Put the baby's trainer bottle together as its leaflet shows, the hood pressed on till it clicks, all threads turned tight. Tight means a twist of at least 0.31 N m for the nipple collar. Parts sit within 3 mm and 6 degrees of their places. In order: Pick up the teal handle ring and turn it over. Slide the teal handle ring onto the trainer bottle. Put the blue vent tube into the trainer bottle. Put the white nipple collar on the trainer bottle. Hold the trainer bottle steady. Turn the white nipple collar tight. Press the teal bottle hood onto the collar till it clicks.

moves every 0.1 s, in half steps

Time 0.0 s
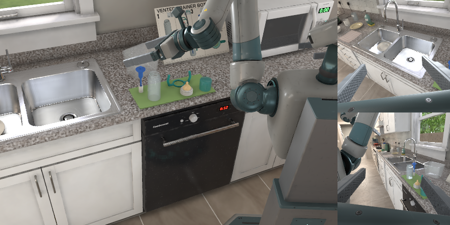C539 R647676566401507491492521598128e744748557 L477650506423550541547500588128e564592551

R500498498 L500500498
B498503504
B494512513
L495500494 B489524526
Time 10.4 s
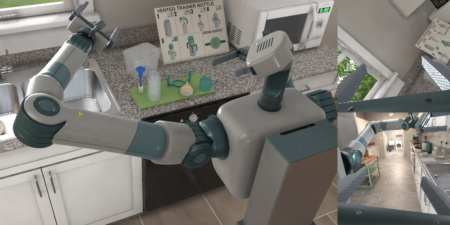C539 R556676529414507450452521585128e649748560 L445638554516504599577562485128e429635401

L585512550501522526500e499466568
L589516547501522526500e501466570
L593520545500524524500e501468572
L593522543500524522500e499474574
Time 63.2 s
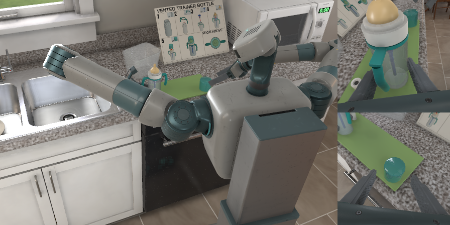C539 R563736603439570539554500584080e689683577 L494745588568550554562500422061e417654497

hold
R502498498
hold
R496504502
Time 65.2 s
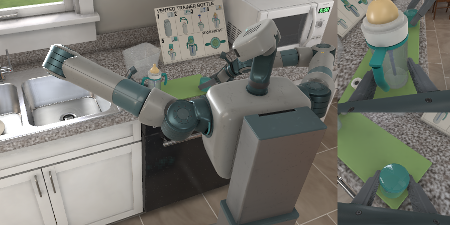C539 R551750611440570539554500584056e676692583 L494745588568550554562500422061e417654497

R502498498500500500490
R502498500500500500490
R502498500500500500490
R502498498500500500490
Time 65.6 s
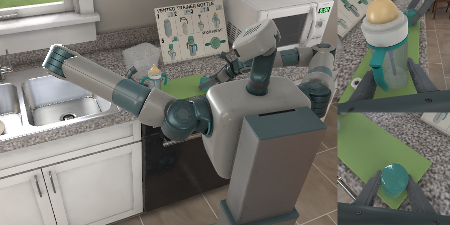C539 R552750611440570539554500584053e676692583 L494745588568550554562500422061e417654497

R502498498500500500490
hold
hold
hold
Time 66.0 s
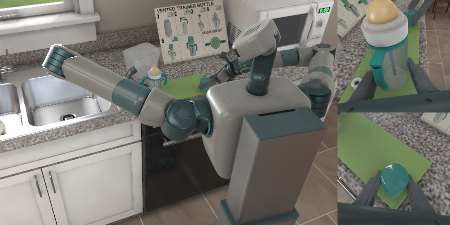C539 R552750611440570539554500584052e676692583 L494745588568550554562500422061e417654497

hold
R502484498
R502466498
R498434496
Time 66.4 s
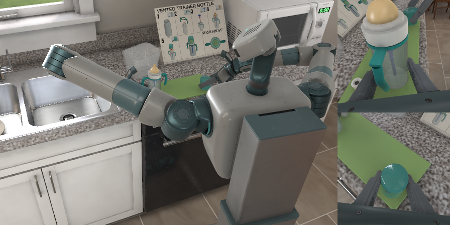C539 R552747611440570539554500584052e676691583 L494745588568550554562500422061e417654497

R491408495500498500500e493438509
R473388487500494500500e477422514
R452376479500490500500e458414518
R422374468500486500500e430412525
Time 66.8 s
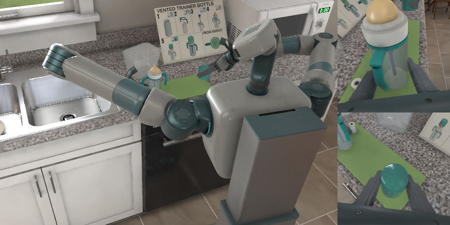C539 R547730609439570537552500586052e674680585 L494745589568550554562500422061e417654497

R403380460500482498500
R389382455500480500500
R383384452500478500500
R380394450500478502500e391432519
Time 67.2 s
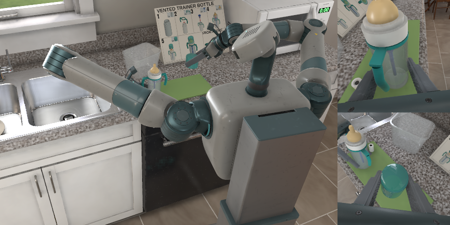C539 R529711602436570530542500591052e659667589 L494745589568550554562500422061e417654497

R376404448502476502500e385434514
R368430447502474502500
R360452444500474502500
R358478444500474502500
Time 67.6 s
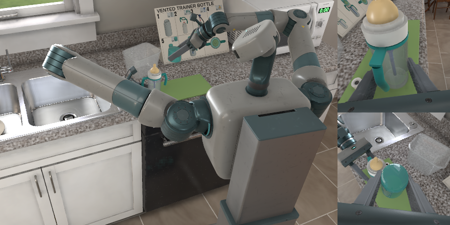C539 R507701594432570521529500596052e640658592 L494745588568550554562500422061e417654497

R364498445500474502500e370506505
R391518455500478502500
R422532466500484502500
R458536480
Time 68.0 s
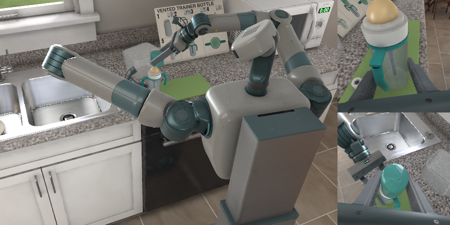C539 R489704587430570512518500598052e622659592 L494745588568550554562500422061e417654497

R481534492
R495522494
R502512498500500500490
R504504498500500500490
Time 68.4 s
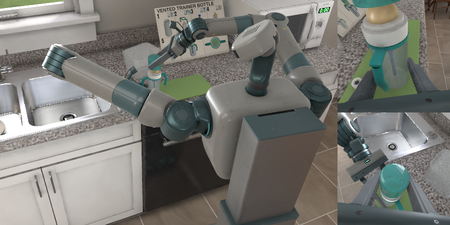C539 R488707587430570512517500599056e619662593 L494745588568550554562500422061e417654497

R504500498500500500490
R504498498500500500490
R502496498500500500490
hold
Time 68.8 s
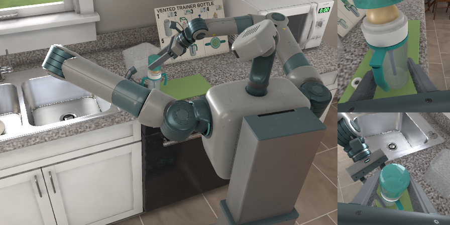C539 R488708587430570512517500599058e619662593 L494745588568550554562500422061e417654497

hold
R504498498
hold
hold
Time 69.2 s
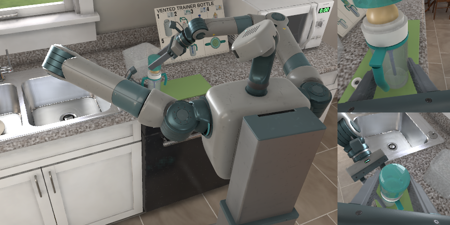C539 R488707587430570512517500599059e619662593 L494745588568550554562500422061e417654497

hold
R502504500
R502512500
R502522502502500500500
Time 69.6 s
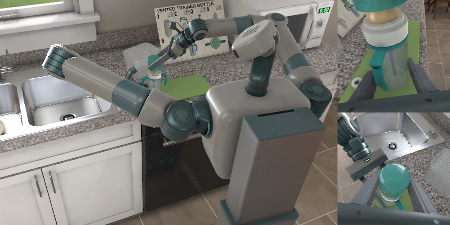C539 R488709587430570512517500599059e619663593 L494745588568550554562500422061e417654497

R502528500
R502532500
R502532500
R502534500
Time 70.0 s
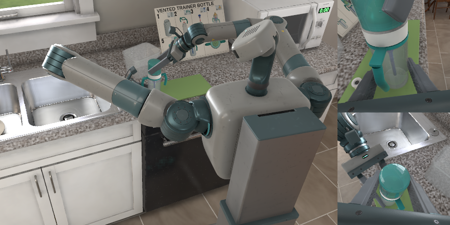C539 R488714587430570512517499599059e619666593 L494745588568550554562500422061e417654497

R502534500
R504536500e496520502
R504540500e496520502
Re492514501
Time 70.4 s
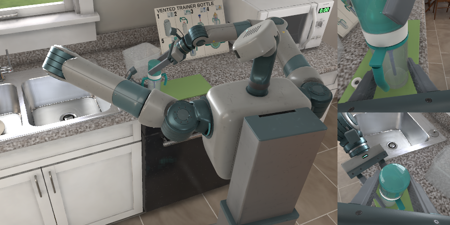C539 R488714587428569512516499599059e619668594 L494746588568549555562501422061e417655497

R502532502
R502520500
R502506500
R502496500
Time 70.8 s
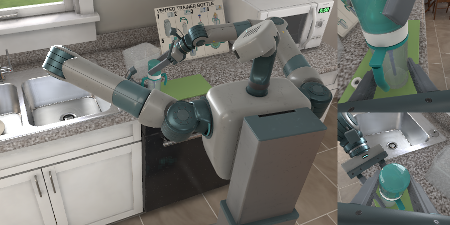C539 R487714587428569512516500599059e619667594 L494745588568549554562500422061e417655497

R504490500
hold
hold
R506490497
